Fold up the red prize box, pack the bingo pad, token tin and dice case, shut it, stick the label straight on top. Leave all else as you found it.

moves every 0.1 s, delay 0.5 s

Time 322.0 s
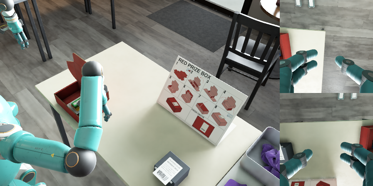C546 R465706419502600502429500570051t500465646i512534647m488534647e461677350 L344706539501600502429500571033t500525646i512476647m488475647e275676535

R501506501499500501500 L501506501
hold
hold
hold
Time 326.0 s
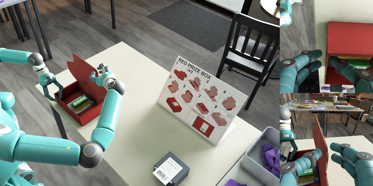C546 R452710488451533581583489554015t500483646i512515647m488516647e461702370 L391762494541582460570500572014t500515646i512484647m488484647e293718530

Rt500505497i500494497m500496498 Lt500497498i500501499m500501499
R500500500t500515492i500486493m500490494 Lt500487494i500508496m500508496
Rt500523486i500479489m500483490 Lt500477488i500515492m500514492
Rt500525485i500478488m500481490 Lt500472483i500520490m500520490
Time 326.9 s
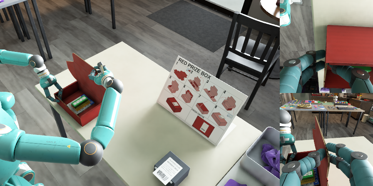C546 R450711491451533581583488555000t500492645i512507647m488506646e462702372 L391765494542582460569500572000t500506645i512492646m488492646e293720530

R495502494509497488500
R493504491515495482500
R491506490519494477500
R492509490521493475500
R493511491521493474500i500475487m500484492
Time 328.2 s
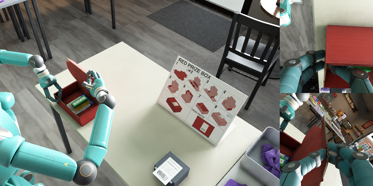C546 R443715484454516587542417537000t500493644i512508647m488505646e455719362 L391765494542582460569500572000t500506645i512492646m488492646e293720530

R503518500524504476500e464536513
R504518502524504477500e463534519
R505517503524504478500e466528525
R506515504523504479500e473520527
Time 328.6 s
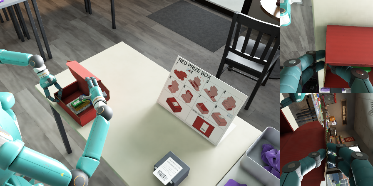C546 R441721482458502591507400506000t500492645i512508647m488505646e446736361 L391765494541582460569500572000t500506645i512492646m488492646e293720530

R507512505519504483500
R506510505516504486500
R506508505516503487500
R504506504515503488500
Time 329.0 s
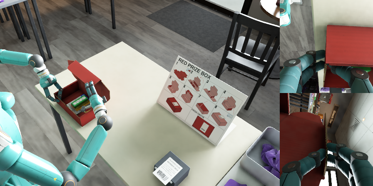C546 R442728483460483590474408471000t500492645i512507647m488505646e431751366 L391765494542582460569500572000t500506645i512492646m488492646e293720530

R502501501504502497500
R499496497491500508500
R496490494482498515500
R494487493477497519500e518490464
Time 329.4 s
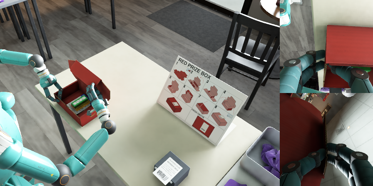C546 R444732485458469585452428450000t500492645i512507647m488505646e422757377 L391765494542582460569500572000t500506645i512492646m488492646e293720530

R495486494475497521500e527482464
R497485495475496522500e531476470
R498485497476496523500e534471478
R499485498477496522500e534466483
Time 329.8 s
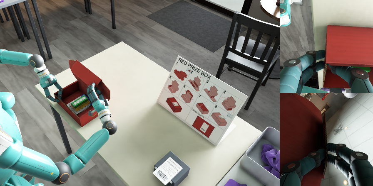C546 R445732485458467584451430448000t500492645i512507647m488505646e421757379 L391765494541582460569500572000t500506645i512492646m488492646e293720530

R500488499481497518500 Lt500475485i500520489m500520489
R500491499486498513500
R500496499492499508500
hold
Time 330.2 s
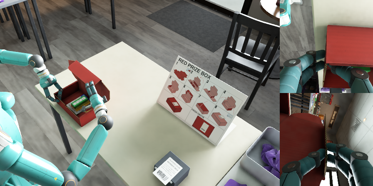C546 R442727483459487590478405477000t500492645i512507647m488505646e432750366 L391765494541582460569500572000t500506645i512492646m488492646e293720530

hold
R501500500t500519490i500482491m500488494 Lt500481490i500515493m500515493
R501499499499499500500t500507497i500494497m500496498 L500499500t500493497i500505498m500505498
R502499499498499501500t500499500i500501500m500501500 Lt500501500i500499500m500499500
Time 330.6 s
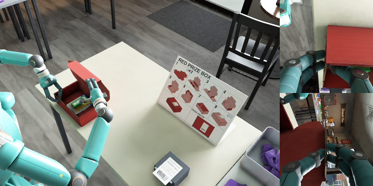C546 R442722482457503590506400506000t500492645i512507647m488505646e443738361 L391765494541582460569500572000t500506645i512492646m488492646e293720530

R504499496498500502500t500498500i500502500m500502500 L500497500t500502500i500498500m500498500
R514497486496500504500t500497500i500503500m500503500 L500491500t500503500i500497500m500497500
R524495476494500505500t500496499i500503499m500504499 L500483500t500503499i500496499m500496499
R530496471495498501500t500488500i500512499m500513500 L501472500t500513500i500489500m500489500
R532499471499495493500t500487500i500514500m500516501 L500464501499500499500t500516500i500487500m500487500
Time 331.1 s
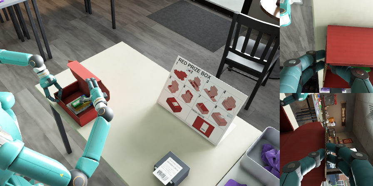C546 R442722482456503590507400507000t500492645i512507647m488505646e445737361 L391765494541582460569500572000t500506645i512492646m488492646e293720530

R532500474504492483500m500513501e508488500 L496464509498498497500
R530500477507489475500 L492468518496496495500
R524501484508488472500t500498500 L490472525495496495500
R517502491508488472500 L489476529496497495500
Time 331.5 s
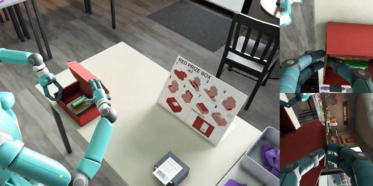C546 R446721478456506590511401512003t500489645i512510647m488508646e446733357 L391762494541582460569500572003t500509646i512489646m488489646e293718531

R510502498508488472500t500499500 L488480532496497496500
R505501502509488471500 L488481533497497496500
R502501504509488471500 L488482534497497496500e482488499
R502500504509489471500 L489482535497497496500e484489499
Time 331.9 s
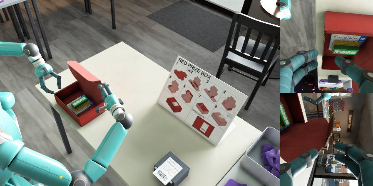C546 R462720465449514585489401509030t500476645i512523647m488523647e450728356 L389746498546579460567499574031t500525646i512477646m488476646e289711533

R503501504508489471500 L491483536497497496500e488493499
R503502504508488472500 L493484535496497496500e493496499
R503500505509488472500 L498484535496496495500
R502500506509488471500 L505485535495495494500
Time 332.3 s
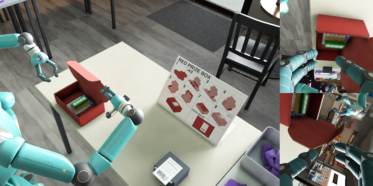C546 R467721463443524578454411493032t500475645i512524647m488524647e453724364 L385738509552574458564499577033t500526646i512476646m488475646e280706533

R502502506508488471500 L516489529495496494500
R502502506508489472500 L526492523496496495500
R501502505507491478500 L528495514498497496500
R501501503505493484500e502496498 L522498506499498497500
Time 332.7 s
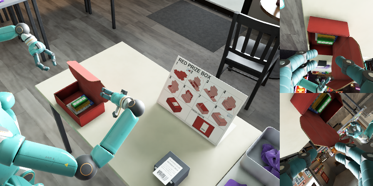C546 R468722464443539572425440472032t500474645i512524647m488524647e455720368 L381730524559569457560499580033t500526646i512476646m488475646e274703532

R500499502503497491500 L512499502
L503500500500499500500
R499500500500500500500
hold
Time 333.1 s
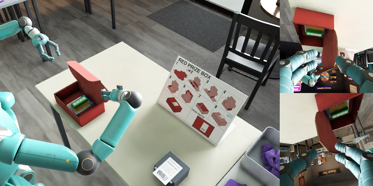C546 R469723467450554568415486449033t500474645i512524647m488524647e456718371 L386723539568559456554500584033t500526646i512476646m488475646e281705533

R499502501t500504500i500495500m500495500 L502501499t500496500i500504500m500504500
R495507508500499501500t500505500 L509507495499501500500t500495500
R491513515499498501500i500494500m500495500 L518514490499502500500t500495500i500504500m500504500
R489516519499497501500t500505500i500494500m500495500 L522517487499503501500t500495500i500504500m500504500e519507500
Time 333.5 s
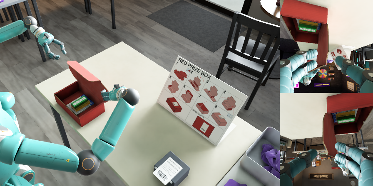C546 R469723468455557568417501444033t500474645i512524647m488524647e457717371 L392723541570557457553499585033t500526646i512476646m488475646e286707534

R489517519t500505500i500494500m500495500 L522516487t500495500i500504500m500504500e520505499
R489517519499498501500t500505500i500494500m500495500 L522516487500502501500t500495500i500504500m500504500e520507498
R489514517499497501500t500505500i500494500m500495500 L520514488500503501500t500495500i500504500m500504500e520507497
R493511511t500505500i500494500m500495500 L512512492t500495500i500504500m500504500
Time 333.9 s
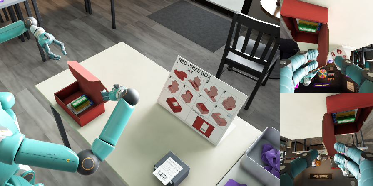C546 R468724469454557568418501443027t500477645i512521647m488521647e457717372 L394724540570557456553500585028t500523646i512478646m488478646e287707534

Rt500505500i500494500m500495500 Lt500495500i500504500m500504500
Rt500505500i500494500m500494500 Lt500495500i500504500m500504500
Rt500505500i500494500m500494500 L500500500t500495500i500504500m500504500
Rt500505500m500494499 Lt500497500i500504500m500504500
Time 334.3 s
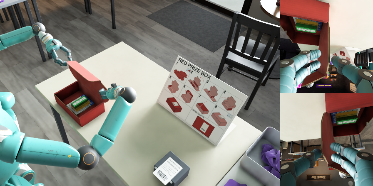C546 R464730476451557566419499441016t500482645i512515647m488517647e455720378 L402730535568557454556501583019t500518645i512482646m488481646e296711533

Rt500504498i500495498m500496498 Lt500501500i500504500m500504500
Rt500514492i500488493m500489494 Li500504500m500504500
Rt500523486i500481489m500482490 Li500505500m500505500
Rt500525484i500480488m500480489 Li500505500m500505500
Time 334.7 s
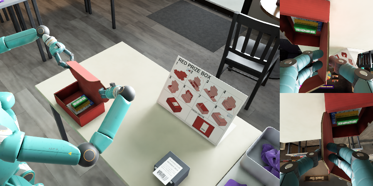C546 R461734480449557564421498439005t500488645i512509647m488511647e454721381 L406733532566558452558502582009t500512646i512486646m488486646e299712533

Rt500525485i500480489 Lt500494498i500503499m500503499
Rm500481490 Lt500484492i500509495m500509495
Lt500475486i500516491m500516491
R500500499500502500500 L500500499500497500500t500474484i500519489m500518489
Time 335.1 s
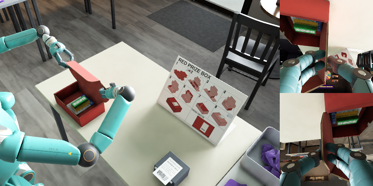C546 R461734480449557564421498439000t500491645i512505647m488508647e454721381 L406733532566558452558502582003t500510646i512491647m488491646e299712533

R498500498500506499500 L498500498500493500500t500475485m500519490
R496500496500510499500 L496500496500487500500
R494500495500514500500 L495500493501481500500
R492500494500517500500 L496500491501478500500
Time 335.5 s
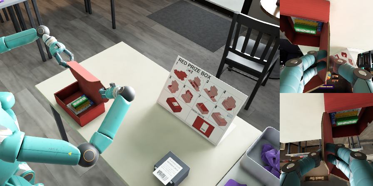C546 R461734480449558564421498439000t500492644i512505646m488507646e454721381 L407733532566558452558502582000t500510645i512494646m488494646e299712533

R491499495500519500500 L496500491500477500500
R491499496500520500500 L497499491500477500500
R491500498500522500500 L498499490500478500500
R490500499500523500500 L500499489500479499500
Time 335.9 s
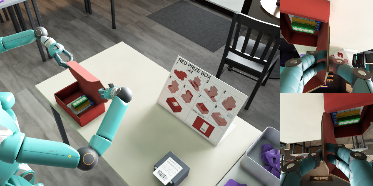C546 R461734480453558567417498444000t500492644i512505646m488507646e454723377 L406734532569558457552502586000t500508645i512494646m488494646e295712533

R489499500500523500500 L502499489500479499500
R489499501500523500500 L503499490500479500500
R489500503500524500500 L504499490500479500500
R489500504500524500500 L504499490500479500500
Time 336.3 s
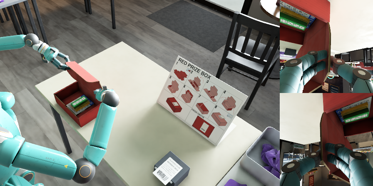C546 R457734477475558577405499470000t500492644i512505646m488507646e452726366 L405734528580559485518501598000t500508645i512495645m488494646e284709533

R489500505500523500500e490519527 L505499490500478500500
R489500506500523500500e488519534 L506498491500478500500
R490501507500524500500 L507499491500479500500
R490500509500524500500 L508499492501479500500
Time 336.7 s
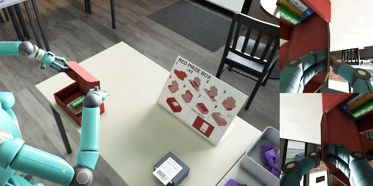C546 R454734477502559581400499503000t500492645i512505646m488507646e450729361 L405734525580559510487501599000t500508645i512495645m488494646e285713532

R490501510499523500500 L509500491501479500500
R490501508500522500500m500483491 L507500491501480499500
R491502505502520498500 L505500492502482498500
R489505499505514494500 L498504489506487494500
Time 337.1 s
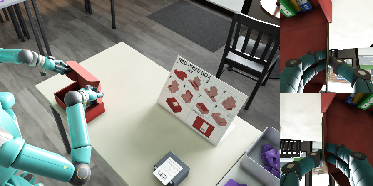C546 R450734478529558576407500537000t500492644i512505646m488506646e446736370 L406734522573559534457501590000t500508645i512495645m488495645e297722529

R485511490510507489500 L489510484511494489500
R481516484513502486500 L482515481514499486500
R481519482515500484500 L481518481515500485500
R483523484515500483500 L483521482516500484500e478519491
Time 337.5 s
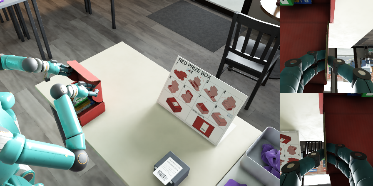C546 R447733480553558562425499566000t500492644i512505646m488506645e440740387 L408733519560558555432501573000t500508645i512494646m488495645e314727524

R484527485515500483500 L485524483516501484500
R487526488513500485500 L488524486515501486500
R491523493510500488500 L492521490512501489500
R495516497506500492500 L496514494507500493500
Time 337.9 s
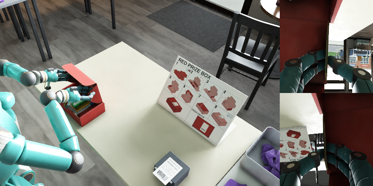C546 R443736478567544560434498575000t500492644i512505646m488506646e435746384 L406736515559544568424502565000t500508645i512494645m488495646e314733520

R498510499 L499508497503500498500
Ri500478488m500484492
hold
hold
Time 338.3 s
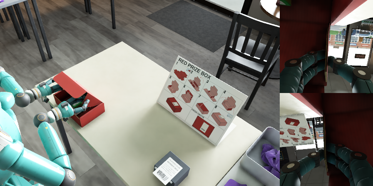C546 R436743471573512567433495574000t500492644i512505646m488506646e428753368 L399743508566512574425505566000t500508645i512494646m488495646e305741515

Lt500487494i500510496m500509496
Lt500501500i500501500m500501500
Lt500502500i500499500m500499500
Lt500502500i500497500m500497500
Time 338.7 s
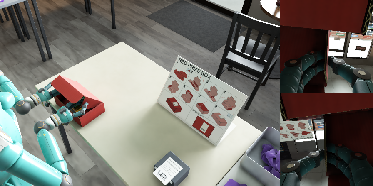C546 R434747469574499567433494574000t500492644i512506647m488506645e426754365 L397747506567499575426506567000t500508645i512494646m488495645e303744513

Lt500502500i500496500m500496500
Lt500507499i500491500m500490500
Lt500517499i500483500m500482500
Lt500527499i500477501m500476501
Lt500525499i500479500m500479501
R501504502499500500500 Lt500511500
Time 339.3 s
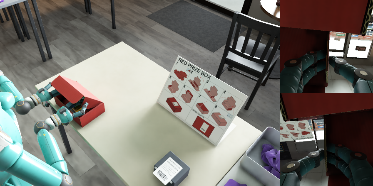C546 R434747469574499567433494574000t500492644i512506647m488506645e426754365 L397747506567500575426505567001t500512645i512493646m488494646e303744513

L500500501t500500501
Lt500496501
L497500497i500499500
L492500491
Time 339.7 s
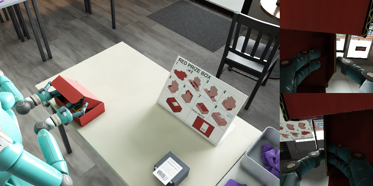C546 R434747469574499567433494574000t500492644i512506647m488506645e426754365 L397748506567500575425505566033t500528645i512478647m488478646e303744513

L485500484500502500500
L478500480500505501500e485500501
L474499487499513503500e465489512
L473497502499523506500e437468526
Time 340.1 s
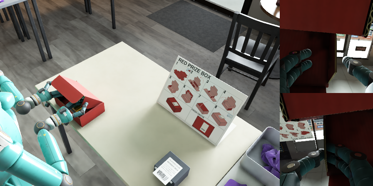C546 R434747469574499568432494573000t500492644i512506647m488506645e426754365 L397748506566500575425505566057t500538645i512464646m488465647e303744513

R501504501 L473495514499528507500e421446531
L474491518499529507500e427425530
L476491517498528507500
L483489515498528509500
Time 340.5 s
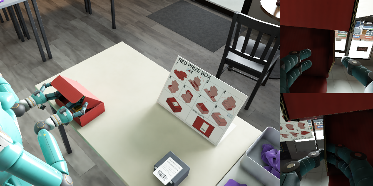C546 R434747469573499568432494573000t500492644i512506647m488506646e426754365 L391748499569501572428505569056t500537646i512464646m488465647e300745512

L490486513497530512500
L499481511495529516500
L506477511494526519500
Ri500477487m500484493 L513472510493525520500
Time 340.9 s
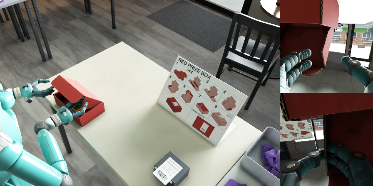C546 R434747469573499568432494573000t500492644i512506647m488506646e426754365 L380745502590509542458501591056t500537646i512464646m488464647e271724523

L516471511493525521500
L517474509494525521500
L517482505495525522500
L524490494501524521500
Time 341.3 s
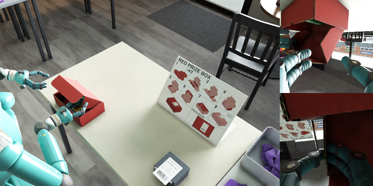C546 R434747469573499568432494573000t500492644i512506647m488506646e426754365 L376739506597526501498502600056t500537646i512464646m488464647e257688527

L534496481509521521500
L541500471513517519500
L544500467512515516500
L544501465511514515500
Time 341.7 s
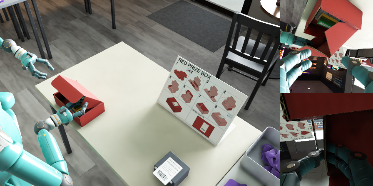C546 R434747469574499568432494573000t500492644i512506647m488506646e426754365 L381728510579550464532517593056t500537646i512464646m488464647e264676529

L543502465512514515500
L538503467510512512500
L532504471507509509500
L524508477504505505500
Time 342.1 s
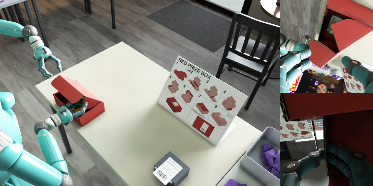C546 R434747469574499568432494573000t500492644i512506647m488506646e426754365 L394725503546573450553523582056t500537646i512464646m488464647e293675537

L520510481502502502500
L515511486
L510509491
L505507495
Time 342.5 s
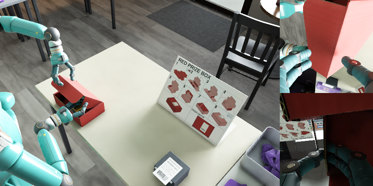C546 R434747469574499568432494573000t500492644i512506647m488506646e426754365 L412726488519588456564523573056t500537646i512464646m488464647e327671531

hold
hold
R500500500500500500500
L501500500
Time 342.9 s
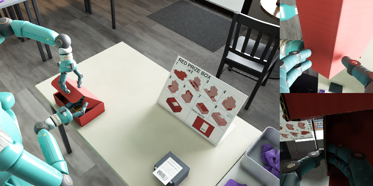C546 R434747469574499568432494573000t500492644i512506647m488506646e426754365 L420730480512590458566524571056t500537646i512464646m488464647e341672524

hold
hold
hold
Rt500513494i500488494m500492497
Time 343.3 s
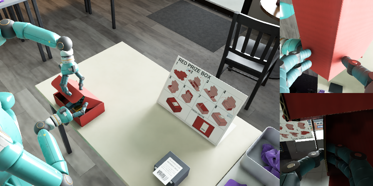C546 R434747469573499568432494573000t500492644i512506647m488506646e426754365 L422732479512590458566524571056t500537646i512464646m488464647e343673524

Rt500499500i500499500m500499500
Rt500499500i500501500m500501500
Rt500498500i500503500m500503500
Rt500498500i500504500m500504500
Rt500493500i500511500m500509500
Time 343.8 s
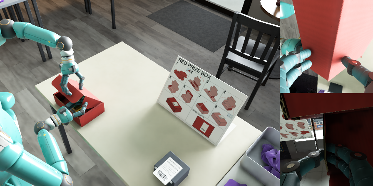C546 R434747469573498568432494573000t500492644i512505647m488506646e426754365 L422732479512590458566524571056t500537646i512464646m488464647e343673523

Rt500487499i500513500m500512500
Rt500487499i500511500
Rt500494500
Rt500500501m500503500
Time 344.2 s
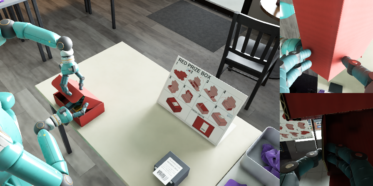C546 R434747469573499568432494573001t500489645i512507647m488508646e426754365 L422732479512590458566524571056t500537646i512464646m488464647e343673523

R496501496499500500500t500503501
R488504489498501500500
R486506479497501501500
R491504470497500502500
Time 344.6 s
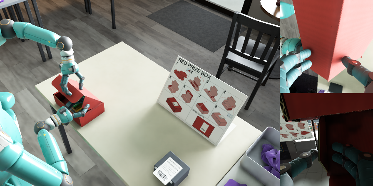C546 R434747469573499568432494573027t500475645i512519647m488519646e426754365 L422732479512590458566524571056t500537646i512464646m488464647e343673524

R506501465498499503500e510486463
R524500464498498504500e522472457
R535500476495495509500e532462463
R537500498491492516500e538458482 L500501500
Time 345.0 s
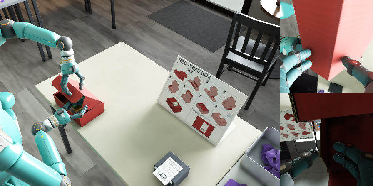C546 R431748467574500568433495574026t500477646i512521647m488521646e425755363 L422732479512590458566524571056t500537646i512464646m488464647e343673524

R537500515489491520500e542454499
R540500526489490521500e541450509
R542503532489490521500e539448515
R539504532489490521500e535447520 Lt500499499
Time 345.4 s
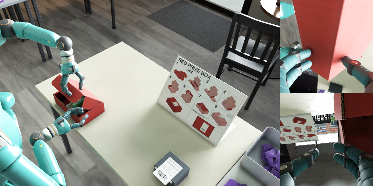C546 R436749451572508569431495572026t500478646i512521647m488521646e429750349 L422732479512590458566524571056t500537646i512464646m488464647e343673523

R535505530488490522500
R527506527488490522500
R518507523488490521500 Lt500499500
R512510521488490521500
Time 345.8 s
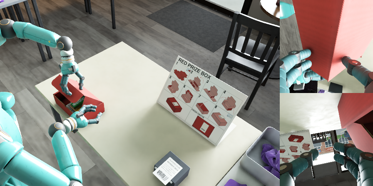C546 R452750459556537574425485564026t500478646i512521647m488521646e446730346 L422732479512590458566524571056t500537646i512464646m488464647e343673524

R509512522488491522500e507488533
R506514524489491522500e502507539
R503515524489490522500e498513544 Lt500499501
R500516521489489522500
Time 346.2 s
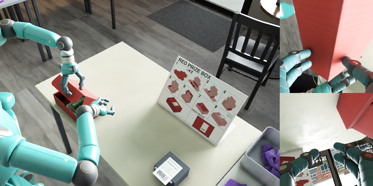C546 R465753472530563572423472557026t500478646i512521647m488521646e458710355 L422732479512590458566524571056t500537645i512464646m488464647e343673524

R498513520489489521500
R489518520491492517500
R477521523494495511500
R472520519497498505500
